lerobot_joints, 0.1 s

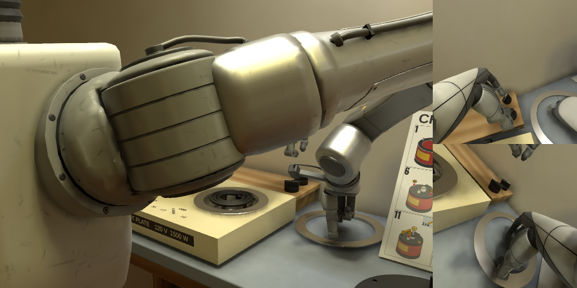R joints 95 51 -110 95 -118 33 -114, 659 -127 6, 0 0 -100, 94 34 0, 31, tips 14 18 123, 16 84 125, 7 47 80, -11 43 71. L joints 70 28 -59 101 34 -94 86, 714 -10 152, 10 -10 -99, -98 -15 -8, 17, tips 16 -28 122, 17 -75 124, 7 -47 80, -11 -43 71. Torso joints 634. Base. Camera -159 -488 412, 75 62 -23, 64 -77 -2
{"right_j1.pos": 95.2, "right_j2.pos": 50.6, "right_j3.pos": -110.2, "right_j4.pos": 94.8, "right_j5.pos": -117.7, "right_j6.pos": 32.9, "right_j7.pos": -114.3, "right_grip.pos": 29, "right_thumb_x.pos": 14.3, "right_thumb_y.pos": 18.3, "right_thumb_z.pos": 123.5, "right_index_x.pos": 16.3, "right_index_y.pos": 83.5, "right_index_z.pos": 124.6, "right_middle_x.pos": 7.1, "right_middle_y.pos": 46.7, "right_middle_z.pos": 80.4, "right_ring_x.pos": -11.0, "right_ring_y.pos": 43.4, "right_ring_z.pos": 71.2, "left_j1.pos": 70.2, "left_j2.pos": 27.9, "left_j3.pos": -58.9, "left_j4.pos": 101.0, "left_j5.pos": 34.3, "left_j6.pos": -93.9, "left_j7.pos": 86.3, "left_grip.pos": 16, "left_thumb_x.pos": 15.9, "left_thumb_y.pos": -27.5, "left_thumb_z.pos": 121.8, "left_index_x.pos": 17.5, "left_index_y.pos": -74.6, "left_index_z.pos": 123.8, "left_middle_x.pos": 6.9, "left_middle_y.pos": -46.9, "left_middle_z.pos": 80.4, "left_ring_x.pos": -10.8, "left_ring_y.pos": -43.2, "left_ring_z.pos": 71.4, "t1.pos": 634.2, "forward.pos": 0.0, "left.pos": 0.0, "turn_left.pos": 0.0}

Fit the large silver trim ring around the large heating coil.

{"right_j1.pos": 94.9, "right_j2.pos": 52.2, "right_j3.pos": -109.4, "right_j4.pos": 99.0, "right_j5.pos": -121.4, "right_j6.pos": 35.0, "right_j7.pos": -110.7, "right_grip.pos": 29, "right_thumb_x.pos": 14.4, "right_thumb_y.pos": 19.0, "right_thumb_z.pos": 123.0, "right_index_x.pos": 16.4, "right_index_y.pos": 82.8, "right_index_z.pos": 124.1, "right_middle_x.pos": 7.1, "right_middle_y.pos": 46.7, "right_middle_z.pos": 80.4, "right_ring_x.pos": -11.0, "right_ring_y.pos": 43.4, "right_ring_z.pos": 71.2, "left_j1.pos": 70.2, "left_j2.pos": 27.9, "left_j3.pos": -58.9, "left_j4.pos": 101.0, "left_j5.pos": 34.3, "left_j6.pos": -93.9, "left_j7.pos": 86.3, "left_grip.pos": 16, "left_thumb_x.pos": 16.1, "left_thumb_y.pos": -27.4, "left_thumb_z.pos": 121.7, "left_index_x.pos": 17.5, "left_index_y.pos": -74.4, "left_index_z.pos": 123.1, "left_middle_x.pos": 6.9, "left_middle_y.pos": -47.0, "left_middle_z.pos": 79.8, "left_ring_x.pos": -10.8, "left_ring_y.pos": -43.2, "left_ring_z.pos": 71.1, "t1.pos": 634.2, "forward.pos": 0.0, "left.pos": 0.2, "turn_left.pos": 0.0}
